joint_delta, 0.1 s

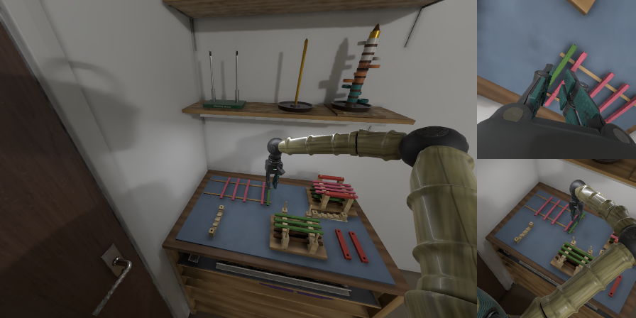R joints 113 42 54 92 -73 -71 44, 814 -269 121, -1 0 -100, 3 100 0, 22. Torso joints 671. Base. Camera 141 -11 694, 86 -9 -51, -11 -99 0

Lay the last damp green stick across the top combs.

R480491492487490527591500 B500500500
